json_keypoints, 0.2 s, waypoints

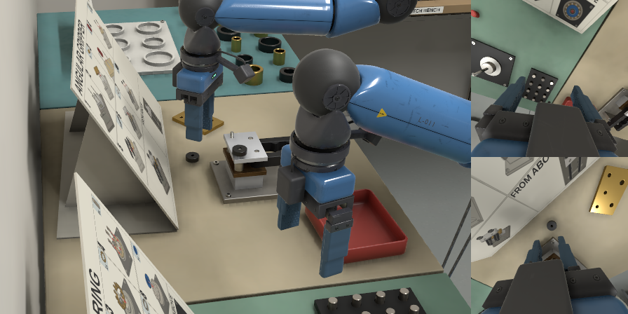R 592 -234 80, 1 0 -100, -55 -83 0, 35. L 534 217 162, 0 0 -100, 24 -97 0, 94. Base. Camera 819 961 770, -20 -83 -52, -98 22 4
{"right": {"points": [591.6, -233.1, 199.7, 607.5, -210.6, 79.7, 576.9, -256.5, 79.7]}, "left": {"points": [534.5, 217.3, 282.0, 548.0, 161.6, 162.2, 520.5, 272.2, 161.9]}, "base": [0.0, 0.0, 0.000]}

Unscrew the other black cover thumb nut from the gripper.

{"right": {"points": [572.1, -196.9, 227.9, 600.0, -193.1, 108.1, 545.5, -201.0, 107.8]}, "left": {"points": [534.3, 216.8, 282.1, 547.0, 161.5, 162.0, 521.2, 272.5, 162.2]}, "base": [0.2, -0.1, 0.000]}
